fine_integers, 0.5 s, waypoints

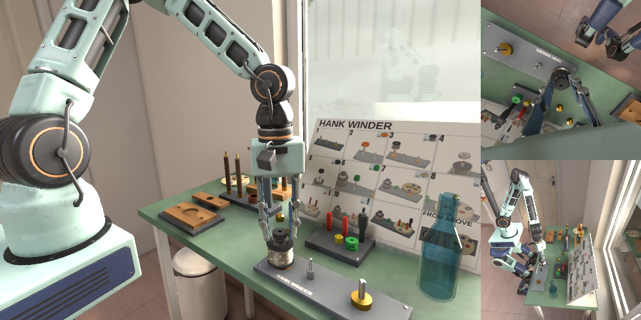R 331 -232 876, 0 0 -100, -59 81 0, 39. Base. Camera -71 -485 1157, 73 62 -27, 63 -77 -8
33133,-23151,87649,9753,-29837,5,3855,0,0,0

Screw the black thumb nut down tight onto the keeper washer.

33148,-23159,87748,24152,-20060,55,3859,-1,3,1
